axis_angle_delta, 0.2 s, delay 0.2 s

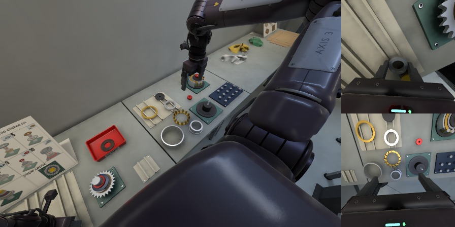R 416 -462 282, 0 0 -100, 0 -100 0, 110. L 333 267 34, 0 0 -100, -60 -80 0, 51. Base. Camera 111 -50 674, 46 -41 -79, -66 -75 0

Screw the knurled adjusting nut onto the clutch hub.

right position: 0.0 0.0 0.0; rotation: -0.53 -0.84 0.09 0.1
left position: 0.4 -1.5 5.8; rotation: -0.04 -0.02 1.00 2.4; gripper: 4.1
base: 0.0 0.0 0.0
